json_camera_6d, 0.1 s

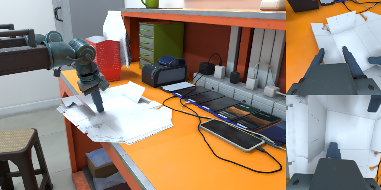R -153 48 854, 11 74 67, 78 -48 40, 0. L -170 -47 966, 69 63 37, 29 23 -93, 50. Camera 366, -1 -93 -36
{"right": {"position": [-0.153, 0.048, 0.854], "rotation": [-0.612, -0.481, 0.628, 0.783, -0.478, 0.398], "gripper": 0.000}, "left": {"position": [-0.170, -0.047, 0.966], "rotation": [0.668, -0.744, 0.018, 0.286, 0.234, -0.929], "gripper": 0.050}}

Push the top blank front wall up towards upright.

{"right": {"position": [-0.153, 0.048, 0.855], "rotation": [-0.613, -0.481, 0.627, 0.783, -0.476, 0.400], "gripper": 0.000}, "left": {"position": [-0.190, -0.045, 0.969], "rotation": [0.591, -0.779, 0.212, 0.450, 0.100, -0.888], "gripper": 0.050}}
